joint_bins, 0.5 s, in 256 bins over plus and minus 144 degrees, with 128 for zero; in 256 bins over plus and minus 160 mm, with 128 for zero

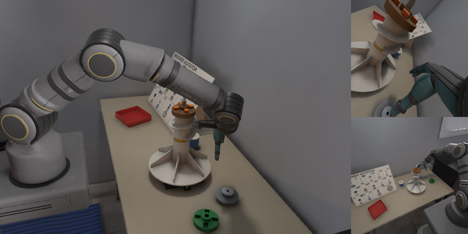R joints 28 43 17 79 30 53 -94, 566 -39 173, 0 0 -100, 50 87 0, 81, tips 13 -11 103, 18 89 104, 3 90 105. Torso joints 499. Base. Camera 193 -678 657, 30 83 -47, 95 -31 5

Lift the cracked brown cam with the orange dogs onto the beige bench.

122 108 125 147 130 111 155 255 128 128 128 128 128 128 128 128 128 128 128 128 128
